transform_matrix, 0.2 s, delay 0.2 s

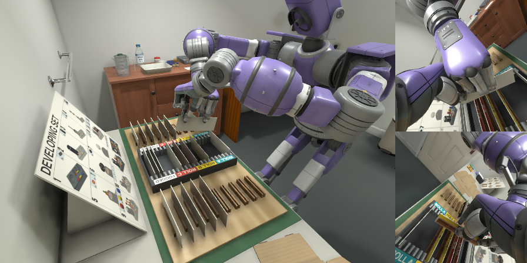R 538 -2 1029, 26 1 -97, -2 100 1, 3, tips 15 34 124, 16 59 126, 6 44 74, -10 40 66. L 604 0 1044, 25 -10 -96, -11 99 -13, 0, tips 15 -41 124, 17 -52 126, 6 -45 63, -10 -43 55. Base. Camera 824 536 1348, -38 -76 -52, -90 44 0
right matrix: -0.966 -0.022 0.259 0.538 -0.020 1.000 0.011 -0.002 -0.259 0.006 -0.966 1.029; gripper: 0.003; thumb: 0.015 0.034 0.124; index: 0.016 0.059 0.126; middle: 0.006 0.044 0.074; ring: -0.010 0.040 0.066
left matrix: -0.962 -0.108 0.249 0.604 -0.136 0.986 -0.098 0.000 -0.235 -0.128 -0.963 1.044; gripper: 0.000; thumb: 0.015 -0.041 0.124; index: 0.017 -0.052 0.126; middle: 0.006 -0.045 0.063; ring: -0.010 -0.043 0.055
base: 0.000 0.000 0.000

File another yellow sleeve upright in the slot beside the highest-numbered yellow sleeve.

right matrix: -0.966 -0.022 0.259 0.538 -0.020 1.000 0.010 -0.002 -0.259 0.005 -0.966 1.029; gripper: 0.000; thumb: 0.015 0.039 0.124; index: 0.016 0.054 0.126
left matrix: -0.962 -0.109 0.248 0.604 -0.138 0.985 -0.099 0.000 -0.234 -0.130 -0.964 1.044; thumb: 0.018 -0.052 0.120; index: 0.019 -0.041 0.121
